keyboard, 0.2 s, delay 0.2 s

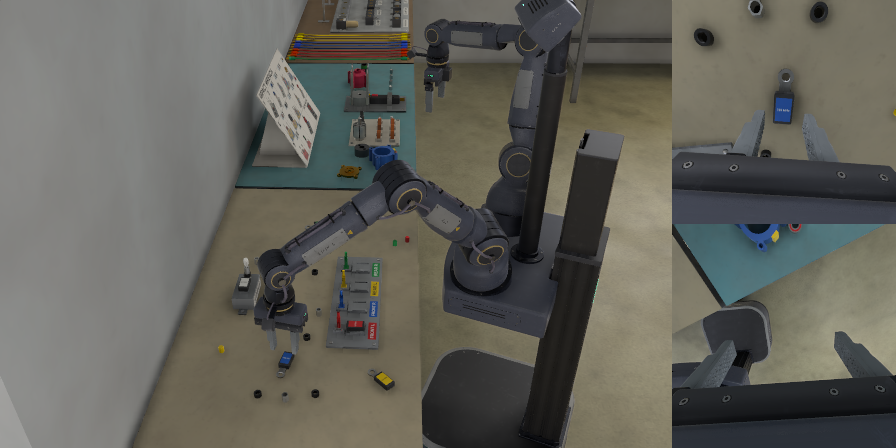R 289 931 2035, 0 100 0, 43 0 90, 110. L -153 1120 1143, 0 100 0, -96 0 28, 42. Base. Camera 1177, -2 57 82, 100 3 0

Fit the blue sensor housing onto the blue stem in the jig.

-
